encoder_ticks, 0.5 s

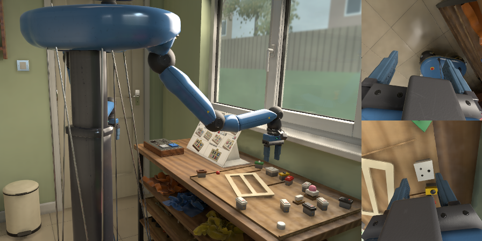R joints 52 37 64 0 -101 -97, 433 -661 100, 0 0 -100, 71 -70 0, 55. L joints 16 20 87 0 -108 -16, 535 350 77, 0 0 -100, 0 -100 0, 94. Torso joints 681. Base. Camera -1059 -737 548, 92 35 -18, 36 -93 2
2636,2472,2774,2049,898,945,55,2235,2280,3043,2048,822,1861,94,681,0,0,2048

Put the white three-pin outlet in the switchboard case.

2640,2495,2727,2047,920,944,55,2235,2280,3043,2048,821,1861,94,681,0,0,2048
